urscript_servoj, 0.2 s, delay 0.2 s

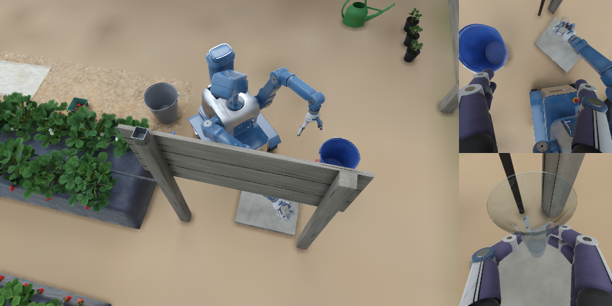R joints 104 -15 63 -23 14 113, 786 -32 154, 75 26 -61, 33 -95 -1, 35, tips 0 -27 145, 12 25 146, -12 27 146. L joints 169 6 66 2 -90 81, 527 243 656, 21 -14 -97, -15 -98 11, 126, tips 0 75 145, 12 -74 147, -12 -74 147. Torso joints 19. Camera 1193 -648 2342, -42 21 -88, 52 85 -4
servoj([1.8180, -0.2694, 1.0982, -0.3981, 0.2480, 1.9683]) # right
rq_move(184) # right
set_thumb([0.000, -0.027, 0.145]) # right
set_index([0.012, 0.025, 0.146]) # right
set_middle([-0.012, 0.027, 0.146]) # right
servoj([2.9535, 0.1049, 1.1502, 0.0426, -1.5777, 1.4057]) # left
rq_move(0) # left
set_thumb([0.000, 0.075, 0.145]) # left
set_index([0.012, -0.074, 0.147]) # left
set_middle([-0.012, -0.074, 0.147]) # left
set_torso([0.019])

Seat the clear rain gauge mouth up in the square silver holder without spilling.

servoj([1.9732, -0.2734, 1.2640, 0.3292, 0.2438, 1.4394]) # right
rq_move(213) # right
set_thumb([0.000, -0.016, 0.142]) # right
set_index([0.012, 0.018, 0.145]) # right
set_middle([-0.012, 0.018, 0.145]) # right
servoj([2.9548, 0.1053, 1.1516, 0.0425, -1.5770, 1.4057]) # left
